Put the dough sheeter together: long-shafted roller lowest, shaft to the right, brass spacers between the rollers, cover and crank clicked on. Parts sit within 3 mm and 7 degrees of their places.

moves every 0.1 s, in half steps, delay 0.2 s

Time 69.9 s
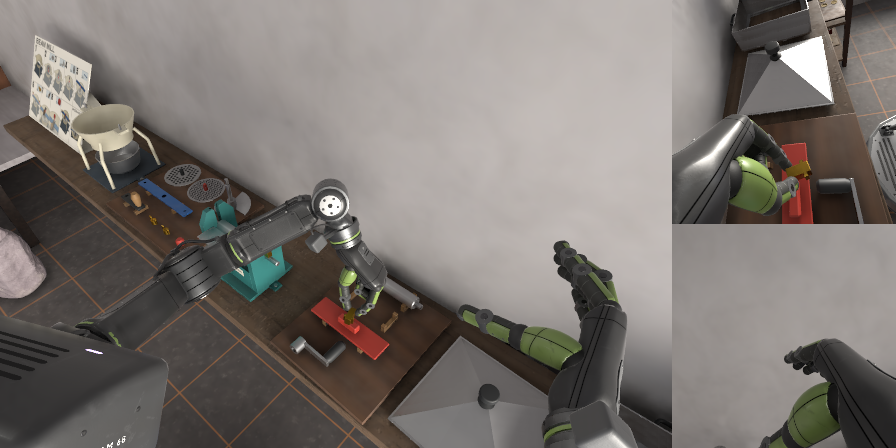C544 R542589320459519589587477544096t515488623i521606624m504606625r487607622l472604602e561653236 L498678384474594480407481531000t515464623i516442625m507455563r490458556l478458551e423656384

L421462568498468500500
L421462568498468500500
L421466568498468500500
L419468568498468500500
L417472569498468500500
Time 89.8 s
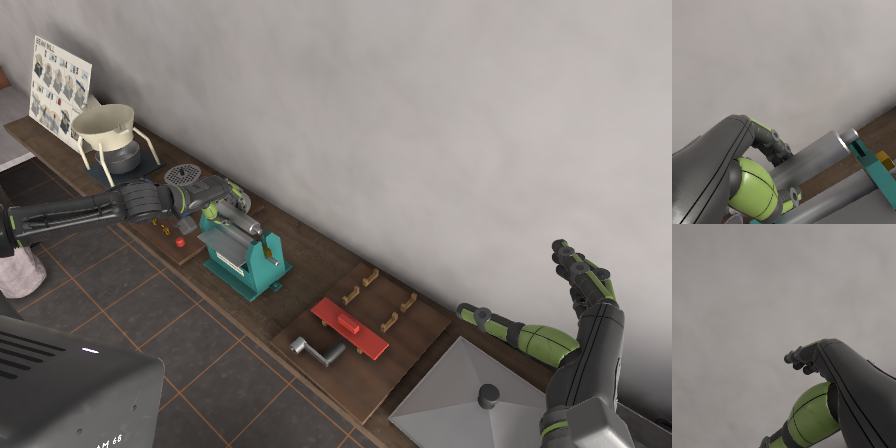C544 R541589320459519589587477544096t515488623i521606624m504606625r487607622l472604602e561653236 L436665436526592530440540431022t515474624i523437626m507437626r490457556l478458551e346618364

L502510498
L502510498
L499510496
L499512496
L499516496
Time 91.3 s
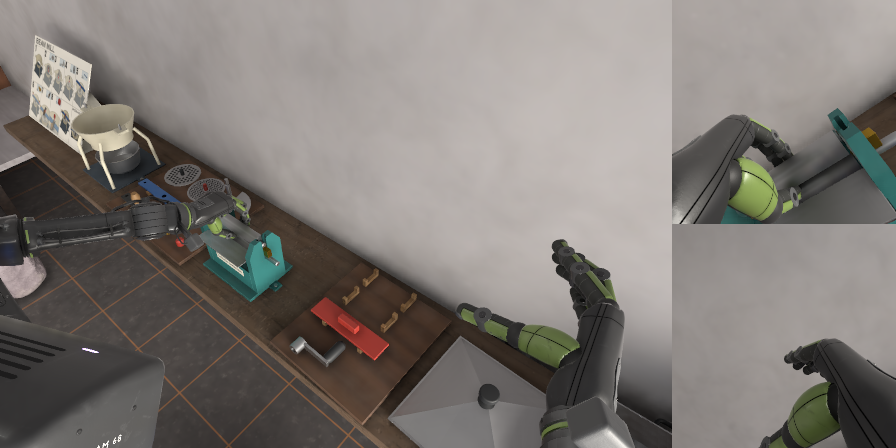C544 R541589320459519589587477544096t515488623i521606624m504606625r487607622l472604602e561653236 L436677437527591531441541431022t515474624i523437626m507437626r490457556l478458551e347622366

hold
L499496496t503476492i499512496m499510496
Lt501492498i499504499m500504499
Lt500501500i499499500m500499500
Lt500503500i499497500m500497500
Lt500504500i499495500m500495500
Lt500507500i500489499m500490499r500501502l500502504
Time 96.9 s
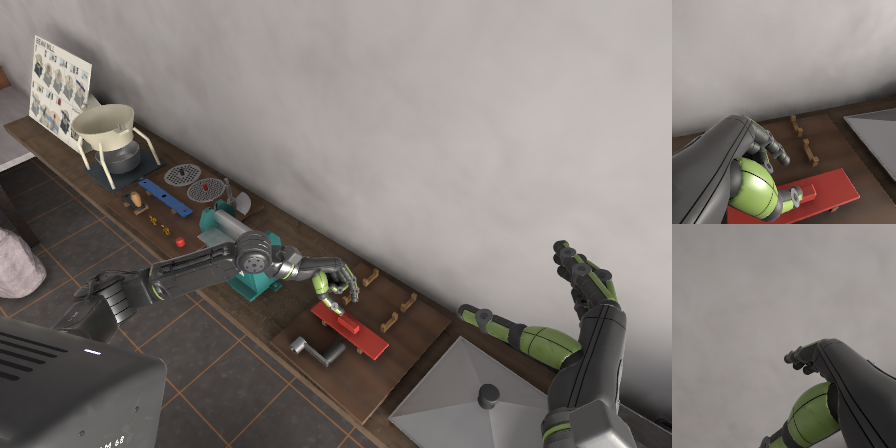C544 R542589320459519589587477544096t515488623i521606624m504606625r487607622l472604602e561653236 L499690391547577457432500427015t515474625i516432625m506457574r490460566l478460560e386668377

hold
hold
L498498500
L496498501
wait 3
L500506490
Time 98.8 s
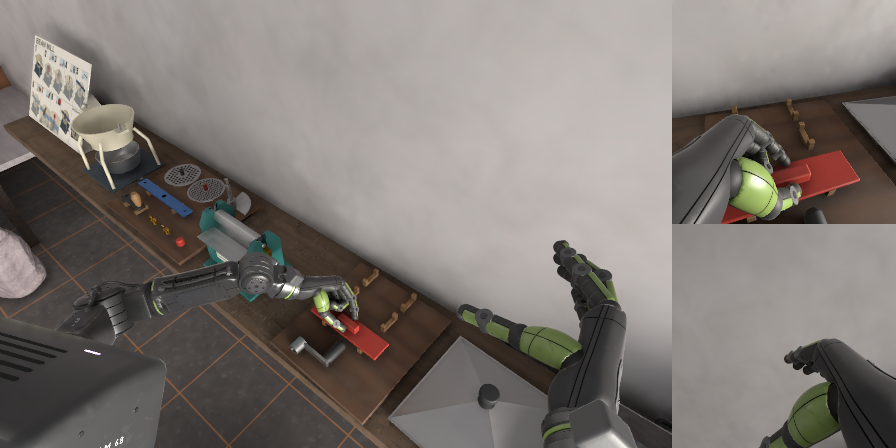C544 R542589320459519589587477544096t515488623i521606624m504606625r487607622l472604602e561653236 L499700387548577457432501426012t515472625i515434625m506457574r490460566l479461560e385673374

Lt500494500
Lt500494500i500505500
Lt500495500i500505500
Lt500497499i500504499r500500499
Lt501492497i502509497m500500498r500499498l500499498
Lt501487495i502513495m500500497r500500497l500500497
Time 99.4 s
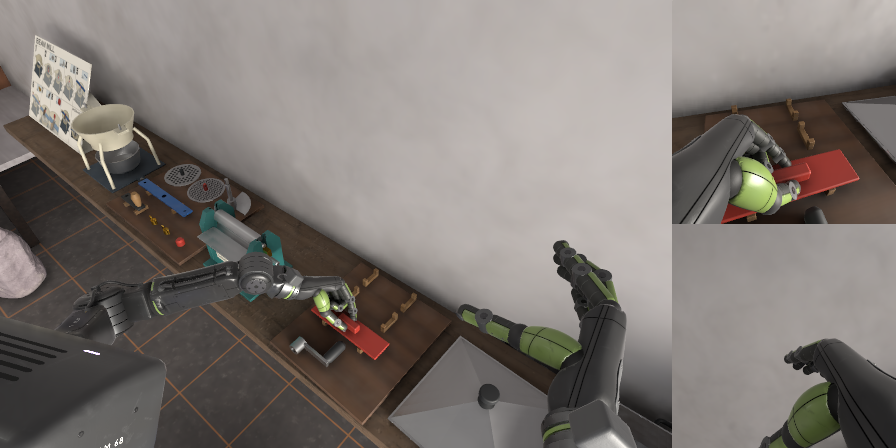C544 R542589320459519589587477544096t515488623i521606624m504606625r487607622l472604602e561653236 L499700387548577457432501426004t515467625i515439626m506457574r490460566l479461560e384673374

Lt501486495i502513495r500500497l501500497
Lt502485495m500500497r500500497l501500497
Li502513496m500500497r500500497
Lm500500497r500500497l500500498
Lm500500497r500500497l500500498
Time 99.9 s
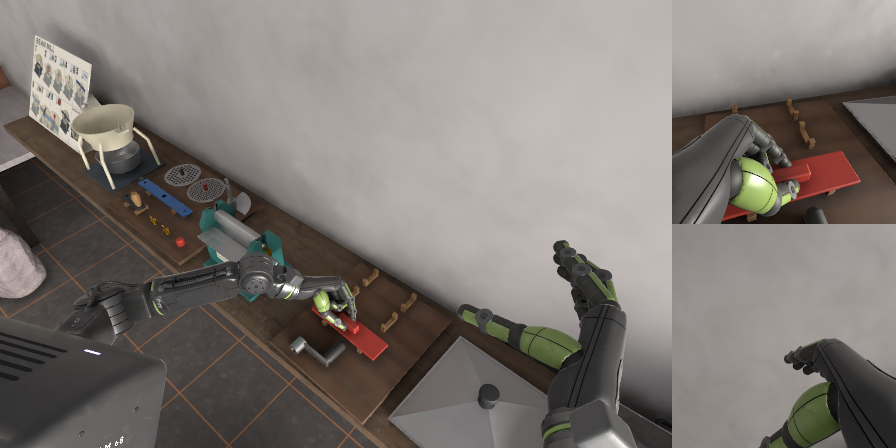C544 R542589320459519589587477544096t515488623i521606624m504606625r487607622l472604602e561653236 L499700387547577457432501426003t515466624i516440625m506456571r490460562l479461556e384673374

hold
L500488498t502486496m500500497r500499497l500499498
L500472498
L496454501m500500497l500499498
L491442504
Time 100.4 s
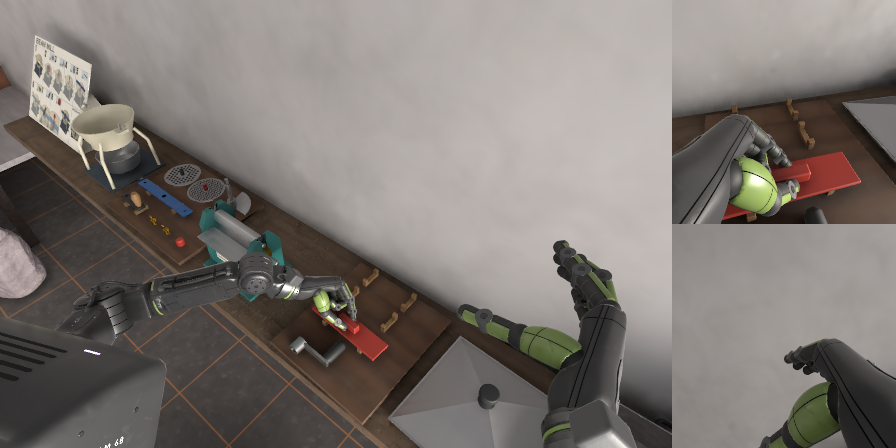C544 R542589320459519589587477544096t515488623i521606624m504606625r487607622l472604602e561653236 L499698387547577457432500426003t515466624i516440625m507456567r491460558l479460553e385672374

L480434514m500500497r499499499l500499499
L468426522
L455420533
L445418541m500499499r500499499l500499499
L438424547498500500500
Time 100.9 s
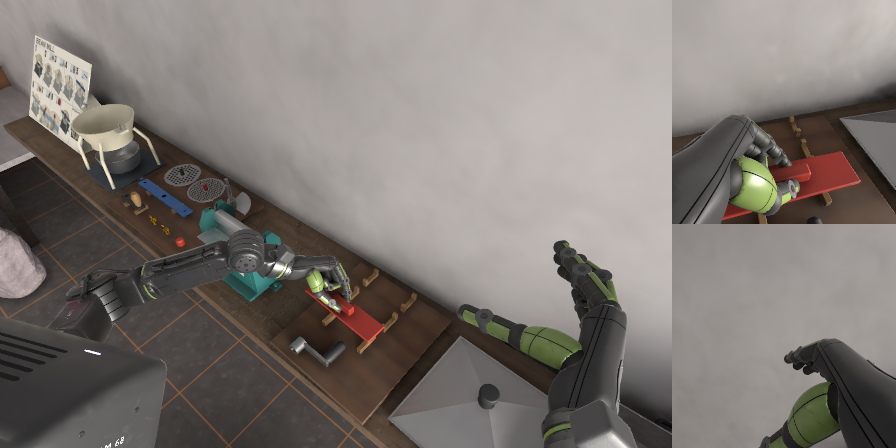C544 R542589320459519589587477544096t515488623i521606624m504606625r487607622l472604602e561653236 L494682391548577457432501426003t515466624i516440626m507456563r490459557l478459551e380663378

L436426551
L435430553
L431434554
L427444557500498502500
L424452559
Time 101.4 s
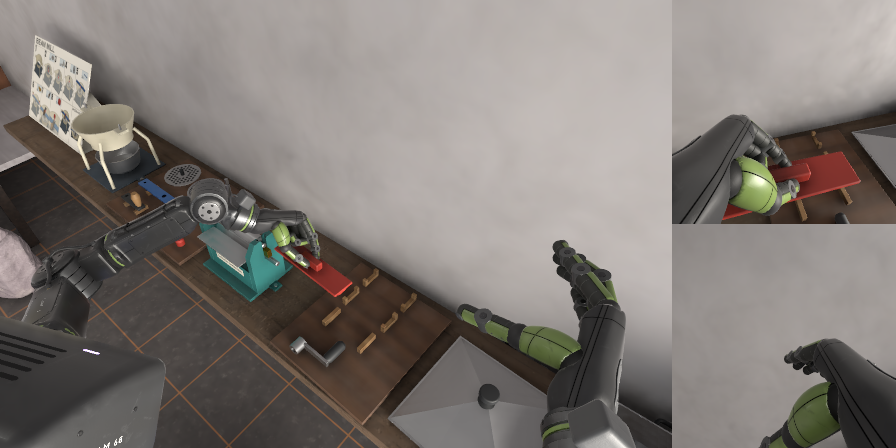C544 R542589320459519589587477544096t515488623i521606624m504606625r487607622l472604602e561653236 L477662404548576456433500426003t515466624i516440626m507455562r490458556l478458551e370651379

L420462562
L419472564
L419486566e478476492
L417496567500498500500e482480493
L421504564
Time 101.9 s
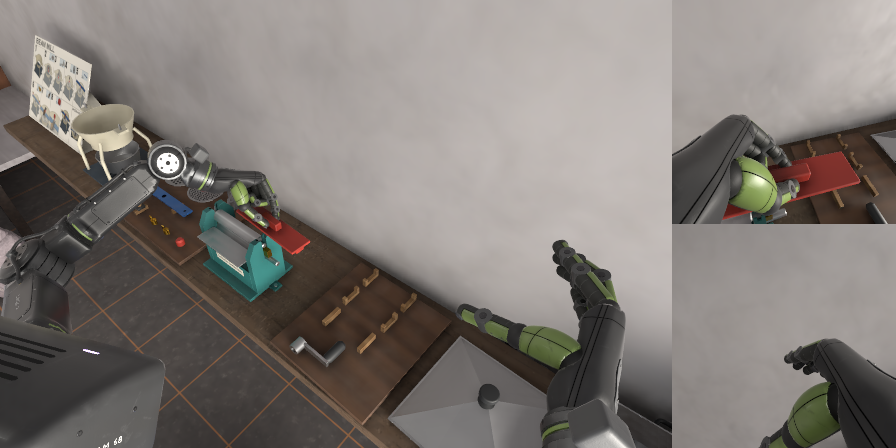C544 R541589320459519589587477544096t515488623i521606624m504606625r487607622l472604602e561653236 L456652421548576457433500425003t515466624i516440626m507455562r490458556l478458551e363643377

L427512557
L441522544
L463534528
L482532514
L494516503
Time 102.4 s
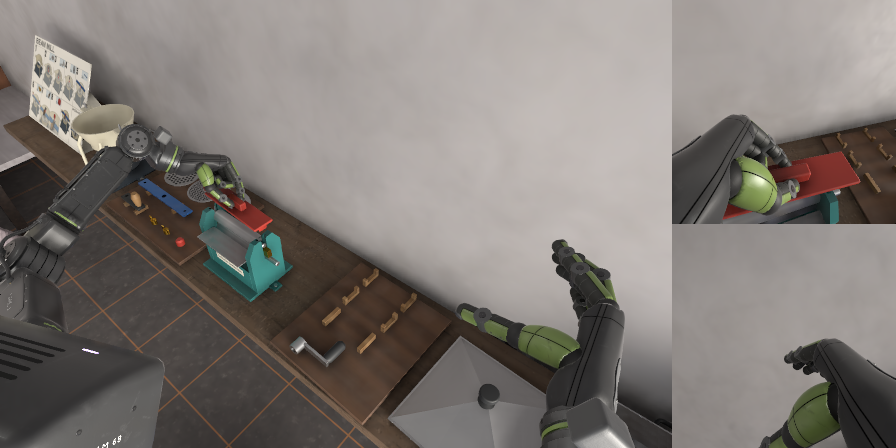C544 R541589320459519589587477544096t515488623i521606624m504606625r487607622l472604602e561653236 L436657437549576457434500425003t515466624i516440626m507455562r490458556l478458551e362643376

hold
hold
hold
hold
hold
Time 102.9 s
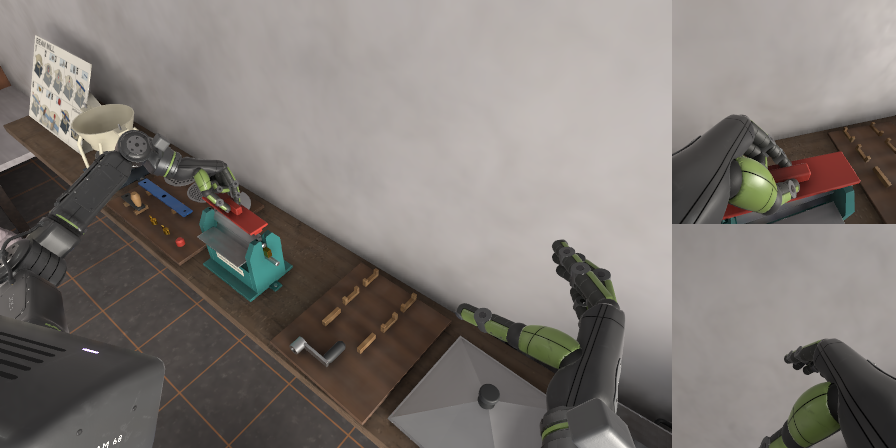C544 R541589320459519589587477544096t515488623i521606624m504606625r487607622l472604602e561653236 L436660438549576457434500425003t515466624i516440626m507455562r490458556l478458551e362644376

L501496496
hold
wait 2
L499506494502494498500
L500512490501488496500
L500508490t502487496i502514495r500499500
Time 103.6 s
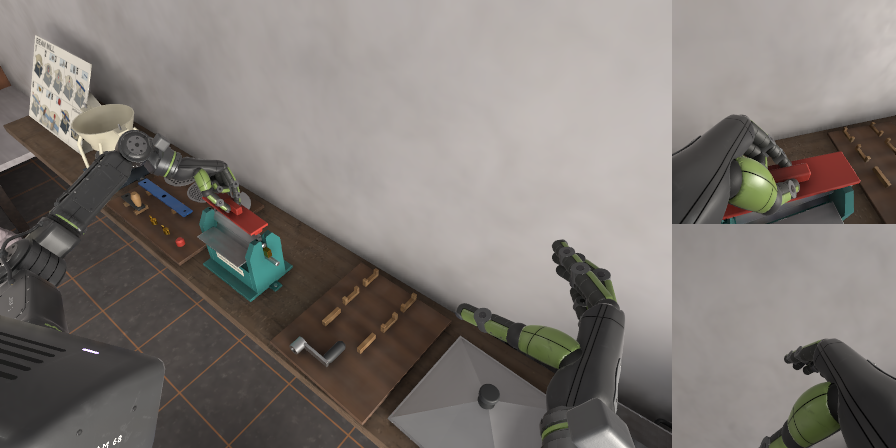C544 R541589320459519589587477544096t515488623i521606624m504606625r487607622l472604602e561653236 L436660437550576458435501424003t515466624i516440626m507455562r490458556l478458551e361643375

L499500494
L500498498502500500500
hold
L502496498
hold
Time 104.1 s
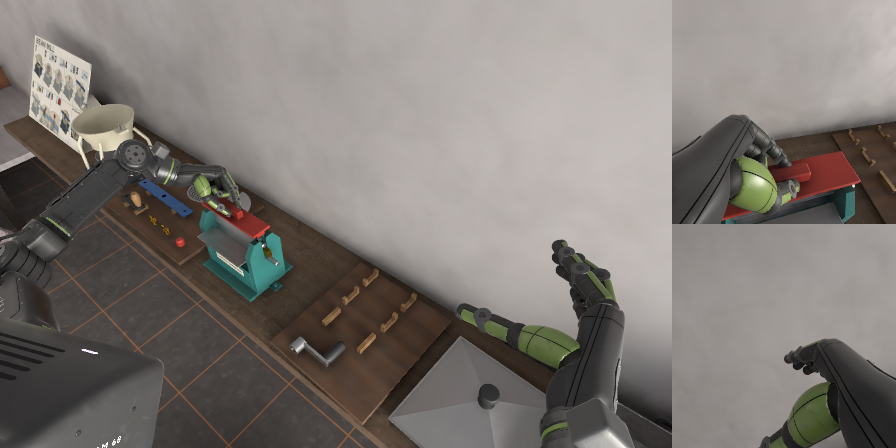C544 R541589320459519589587477544096t515488623i521606624m504606625r487607622l472604602e561653236 L436662437552576461438502421003t515466624i516440625m507455562r490457556l478458551e357642373

L500498498
hold
L500502498
L500504498
L502506498
L501506496
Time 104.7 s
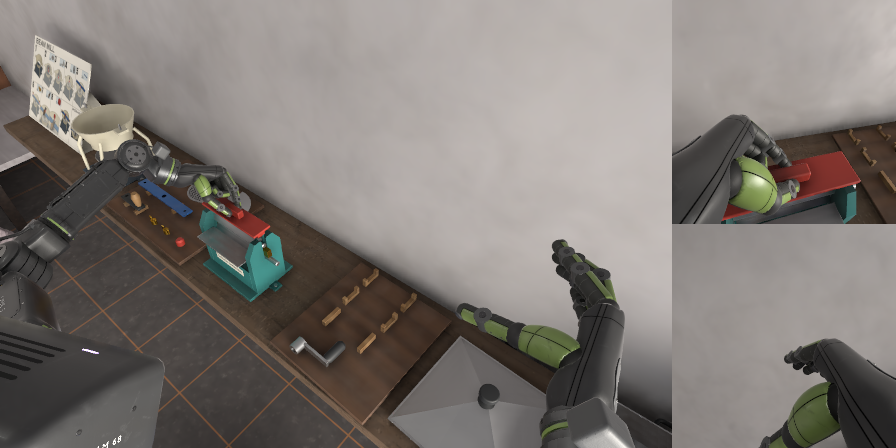C544 R541589320459519589587477544096t515488623i521606624m504606625r487607622l472604602e561653236 L436663437552576461438502421003t515466624i516440625m507455562r490457556l478458551e358642374

L499506496
L499504496
L500504498
L499504496
L499502496
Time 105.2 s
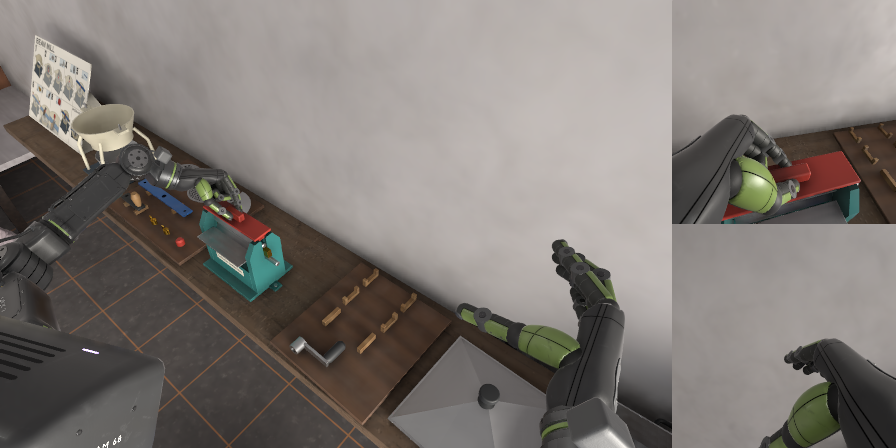C544 R541589320459519589587477544096t515488623i521606624m504606625r487607622l472604602e561653236 L436665437552576461438502421003t515466624i516440625m507455562r490457556l478458551e358643373

hold
hold
L502504498
L502510498
L500514498
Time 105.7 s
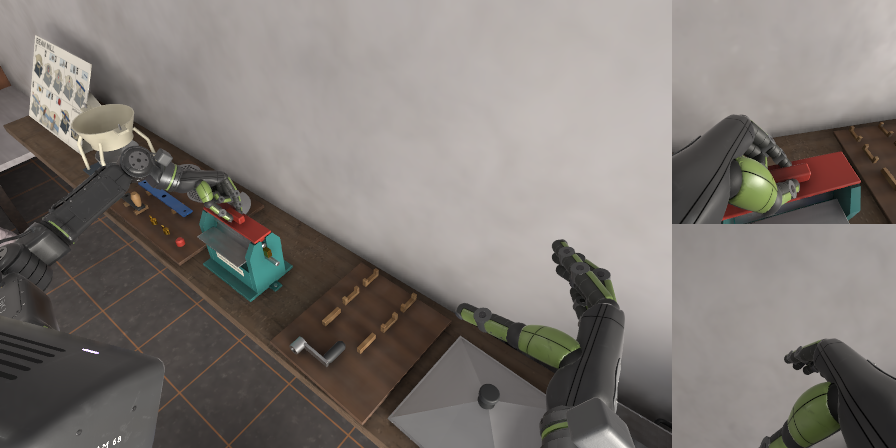C544 R541589320459519589587477544096t515488623i521606624m504606625r487607622l472604602e561653236 L436666437552576461438502421003t515466624i516441625m507455562r490457556l478458551e357643373

L500518498
L502524498
L502528498
L502532498
L504538497
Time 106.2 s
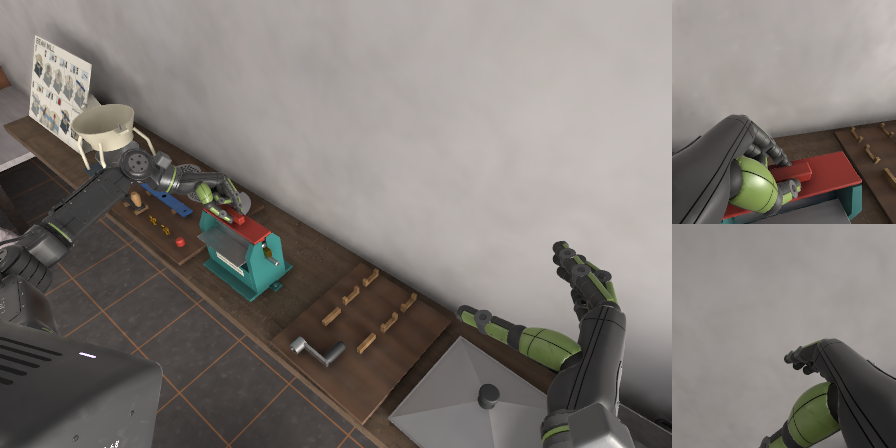C544 R541589320459519589587477544096t515488623i521606624m504606625r487607622l472604602e561653236 L436667437553576462438504421003t517466624i516441625m507455562r490457556l478458551e357644373

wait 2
L504538497
hold
L504534497
L504518497
L504500497
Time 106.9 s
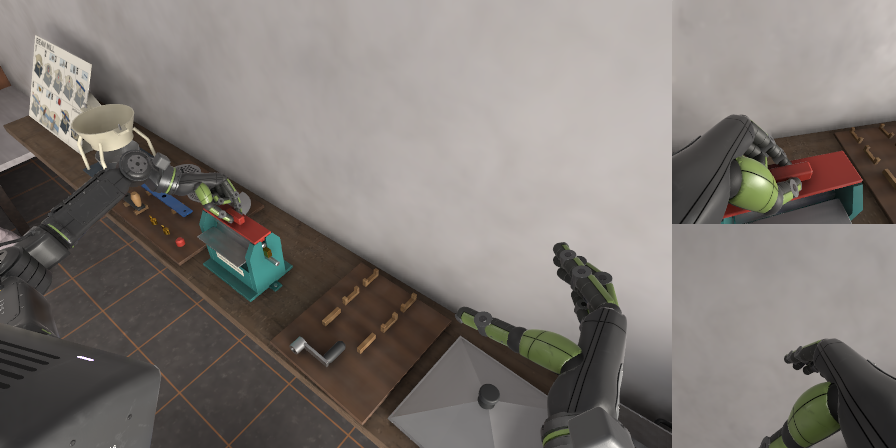C544 R541589319459519589587477544096t515488623i521606624m504606625r487607622l472604602e561653236 L435667437554575462438504421003t518466624i516440625m507455562r490457556l478458551e357644373

L504492497
L504488497
L501488496500500500500
Lt502485495
hold
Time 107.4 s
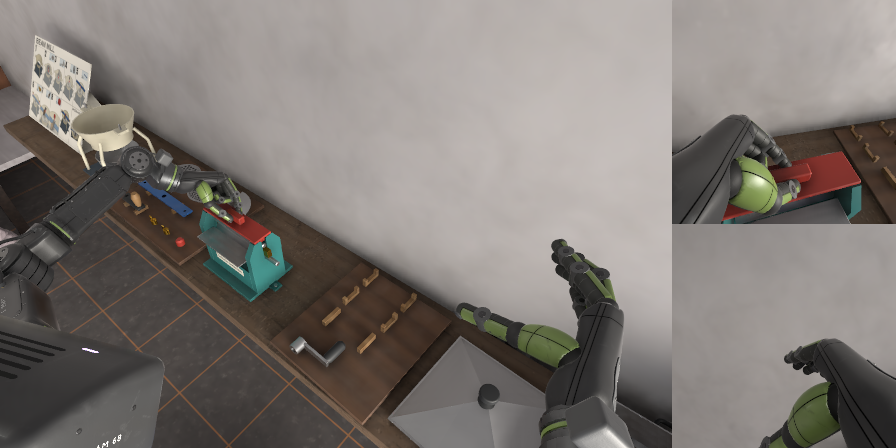C544 R541589321459519589587477544096t515488623i521606624m504606625r487607622l472604602e561653236 L436666437552576461438501422004t515466624i516440625m507455562r490457556l478458551e358643373

hold
L499496496
hold
Lt504485495i502513495
hold
Lt502491497i501508497
L502492498t500499500i500501500
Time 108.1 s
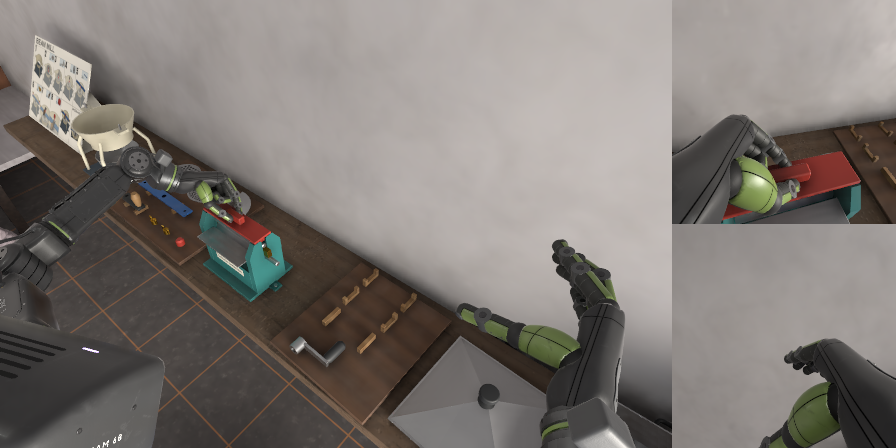C544 R541589320459519589587477544096t515488623i521606624m504606625r487607622l472604602e561653236 L436666437552576461438502422003t516466624i516440625m507455562r490457556l478458551e357643373

L502490498t500502500i500498500
Lt500504500i499496500
Lt501505500i500494500m500500502r500501501l500501501
Lt500505500r500500503
Lt500503500m500501507r500501504l500501504
Lm500501504r500500505l501503505
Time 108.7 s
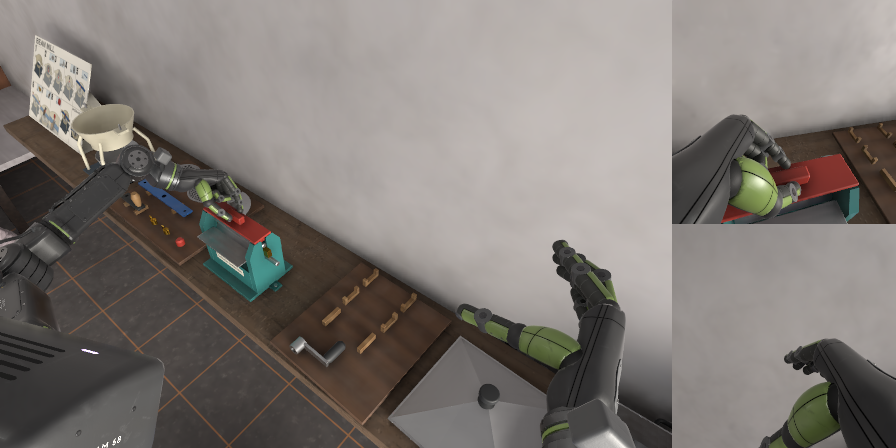C544 R541589320459519589587477544096t515488623i521606624m504606625r487607622l472604602e561653236 L436665437552576461438502421011t515471624i515435625m507455563r490458557l478459551e358643373

Lm500502505r500502506l501502506
Lm500502504r500500504l501501504
L496490501r500500502l500499503
L483474509m500500502r500500502l500500502
L476454513m500499502
